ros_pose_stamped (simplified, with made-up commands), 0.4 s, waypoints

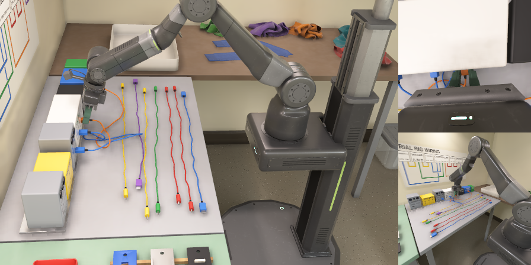R 746 -60 847, 26 0 -97, 0 -100 0, 17. Base. Camera 564 1259 1689, -13 -82 -56, -99 11 6
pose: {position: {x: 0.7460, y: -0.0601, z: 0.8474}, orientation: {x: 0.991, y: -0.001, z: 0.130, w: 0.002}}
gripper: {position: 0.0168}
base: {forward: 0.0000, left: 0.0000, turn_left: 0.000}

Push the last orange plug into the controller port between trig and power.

pose: {position: {x: 0.7455, y: -0.0600, z: 0.8476}, orientation: {x: 0.991, y: -0.001, z: 0.131, w: 0.002}}
gripper: {position: 0.0318}
base: {forward: -0.0003, left: 0.0001, turn_left: 0.000}
